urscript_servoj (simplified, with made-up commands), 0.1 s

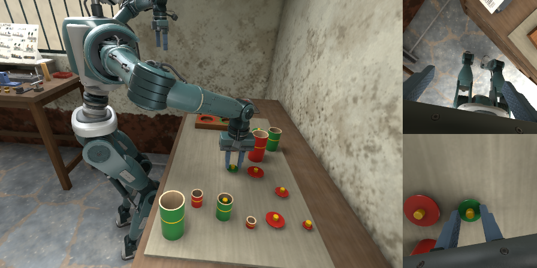R joints 91 88 -113 99 -94 68 -53, 356 -500 859, 0 -1 -100, -91 42 0, 32. L joints 127 48 -93 123 -56 97 -104, 313 163 1160, 0 0 -100, 0 -100 0, 110. Torso joints 414. Base. Camera -18 -962 1321, 40 76 -51, 90 -44 4
right: servoj([1.5797, 1.5309, -1.9707, 1.7343, -1.6458, 1.1891, -0.9228])
right: rq_move(180)
left: servoj([2.2217, 0.8457, -1.6294, 2.1524, -0.9729, 1.6879, -1.8086])
left: rq_move(0)
set_torso([0.414])
set_base([0.000, 0.000, 0.0000])

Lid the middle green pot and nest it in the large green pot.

right: rq_move(254)
set_base([0.000, 0.000, 0.0001])
